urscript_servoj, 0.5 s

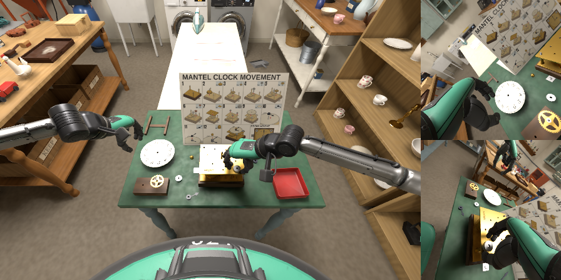R joints 39 55 -68 116 60 -46 -6, 369 -88 969, 0 0 -100, 48 88 0, 31, tips 15 24 124, 24 70 126, 7 69 125, -10 41 64, -21 40 58. L joints 64 78 -87 122 46 -45 47, 427 252 1032, 1 1 -100, -97 25 0, 36, tips 15 -21 124, 23 -72 125, 6 -72 125, -10 -40 66, -22 -40 60. Torso joints 436. Base. Head 0 52. Camera 77 0 1489, 62 0 -78, 0 -100 0
servoj([0.6785, 0.9672, -1.1821, 2.0291, 1.0415, -0.8026, -0.0986]) # right
rq_move(174) # right
set_thumb([0.015, 0.024, 0.124]) # right
set_index([0.024, 0.070, 0.126]) # right
set_middle([0.007, 0.069, 0.125]) # right
set_ring([-0.010, 0.041, 0.064]) # right
set_little([-0.021, 0.040, 0.058]) # right
servoj([1.1240, 1.3597, -1.5204, 2.1370, 0.7942, -0.7896, 0.8146]) # left
rq_move(160) # left
set_thumb([0.015, -0.021, 0.124]) # left
set_index([0.023, -0.072, 0.125]) # left
set_middle([0.006, -0.072, 0.125]) # left
set_ring([-0.010, -0.040, 0.066]) # left
set_little([-0.022, -0.040, 0.060]) # left
set_torso([0.436])
set_base([0.000, 0.000, 0.0000])
set_head([0.0015, 0.8994])

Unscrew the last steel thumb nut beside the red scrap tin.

servoj([0.2932, 0.6665, -0.9433, 2.1737, 0.0462, -1.4449, 1.1079]) # right
rq_move(173) # right
set_thumb([0.016, 0.024, 0.124]) # right
set_ring([-0.010, 0.040, 0.066]) # right
set_little([-0.022, 0.040, 0.059]) # right
servoj([1.1252, 1.3608, -1.5197, 2.1377, 0.7969, -0.7904, 0.8127]) # left
set_torso([0.435])
set_base([0.000, 0.000, -0.0004])
set_head([0.0004, 0.8982])
